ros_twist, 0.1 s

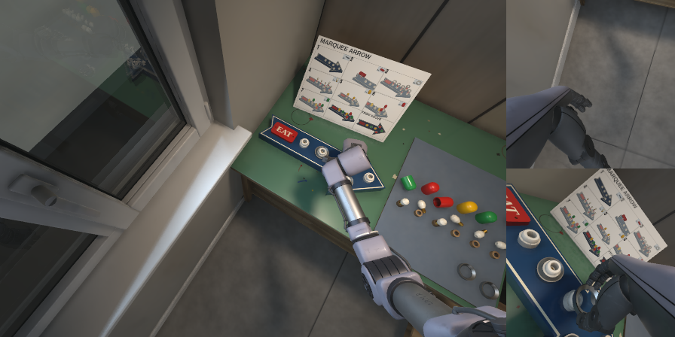R 474 -448 897, -10 -16 -98, 83 -56 0, 48, tips 14 15 124, 23 77 126, 5 78 126, -12 42 56, -28 39 51. L -167 256 660, -79 -9 -61, -61 -3 79, 96, tips 15 12 123, 26 -105 124, 5 -106 125, -16 -106 122, -40 -102 103. Base. Camera 214 -15 1733, 35 -10 -93, -27 -96 0

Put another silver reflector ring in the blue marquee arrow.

right_twist: {linear: {x: 0.017, y: 0.010, z: -0.016}, angular: {x: 0.01, y: 0.01, z: 0.03}}
right_gripper: {position: 0.033}
right_thumb: {thumb_x: 0.000, thumb_y: 0.000, thumb_z: 0.000}
right_index: {index_x: 0.000, index_y: 0.000, index_z: 0.000}
right_middle: {middle_x: 0.000, middle_y: 0.000, middle_z: 0.000}
right_ring: {ring_x: 0.000, ring_y: 0.000, ring_z: 0.000}
right_little: {little_x: 0.000, little_y: 0.000, little_z: 0.000}
left_twist: {linear: {x: 0.000, y: 0.000, z: 0.000}, angular: {x: 0.00, y: 0.00, z: 0.00}}
left_gripper: {position: 0.096}
left_thumb: {thumb_x: 0.000, thumb_y: 0.000, thumb_z: 0.000}
left_index: {index_x: 0.000, index_y: 0.000, index_z: 0.000}
left_middle: {middle_x: 0.000, middle_y: 0.000, middle_z: 0.000}
left_ring: {ring_x: 0.000, ring_y: 0.000, ring_z: 0.000}
left_little: {little_x: 0.000, little_y: 0.000, little_z: 0.000}
cmd_vel: {linear: {x: 0.000, y: 0.000}, angular: {z: 0.00}}
